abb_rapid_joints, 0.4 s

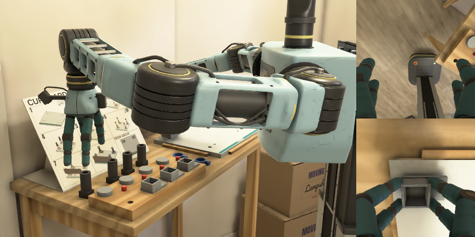R joints 76 84 -93 67 -85 74 -78, 396 -624 20, -1 -1 -100, -48 -88 2, 34, tips 19 -25 130, 19 25 130, -19 25 130, -19 -25 130. L joints 97 31 -84 86 -85 100 -35, 513 122 208, 0 0 -100, 0 -100 0, 112, tips 19 66 131, 19 -66 131, -19 -66 131, -19 66 131. Torso joints 737. Base. Camera 263 955 512, 6 -96 -27, -100 -6 0
T_ROB_R: MoveAbsJ [75.5,83.7,-93.0,67.0,-85.5,73.8,-78.3], vmax, fine, tool0;
T_ROB_R: g_MoveTo 34.0;
T_ROB_R: Set_thumb [18.6,-24.7,129.8];
T_ROB_R: Set_index [18.6,25.5,130.5];
T_ROB_R: Set_middle [-18.6,25.2,130.5];
T_ROB_R: Set_ring [-18.6,-25.0,130.5];
T_ROB_L: MoveAbsJ [96.9,31.1,-84.4,85.7,-84.7,99.6,-34.7], vmax, fine, tool0;
T_ROB_L: g_MoveTo 111.7;
T_ROB_L: Set_thumb [18.6,66.1,131.0];
T_ROB_L: Set_index [18.6,-66.1,131.0];
T_ROB_L: Set_middle [-18.6,-66.1,131.0];
T_ROB_L: Set_ring [-18.6,66.2,131.0];
Set_torso [736.7];
Set_base [0.0,0.0,0.0];

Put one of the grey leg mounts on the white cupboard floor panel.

T_ROB_R: MoveAbsJ [74.1,82.9,-93.5,66.1,-84.8,71.9,-78.5], vmax, fine, tool0;
T_ROB_R: g_MoveTo 19.0;
T_ROB_R: Set_thumb [18.6,-1.9,121.0];
T_ROB_R: Set_index [18.6,-11.3,111.7];
T_ROB_R: Set_middle [-18.6,-11.6,111.6];
T_ROB_R: Set_ring [-18.6,11.0,113.1];
